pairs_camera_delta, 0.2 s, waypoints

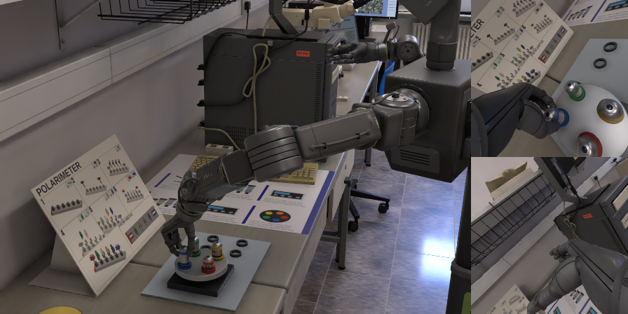R 310 -307 1909, -89 30 -34, -42 -27 87, 81, tips 13 -10 103, 18 89 104, 3 90 105, -11 90 102, -24 88 86. L -124 229 1546, 15 96 25, 81 2 -59, 19, tips 12 -24 104, 21 -55 105, 5 -57 105, -8 -35 48, -18 -34 44. Base. Camera 871, 0 -93 -36

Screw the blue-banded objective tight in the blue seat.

R: position x=+1 y=+0 z=+0 rotation rx=+0.0 ry=+0.0 rz=+0.1 | L: position x=+0 y=+0 z=+0 rotation rx=+0.4 ry=+29.1 rz=+10.8 grip=-15 thumb thumb_x=+4 thumb_y=-27 thumb_z=-12 index index_x=-3 index_y=+16 index_z=-6 middle middle_x=+0 middle_y=+13 middle_z=-6 ring ring_x=+0 ring_y=+0 ring_z=+0 little little_x=+0 little_y=+0 little_z=-1 | base forward=+0 left=+0 turn_left=+0.0
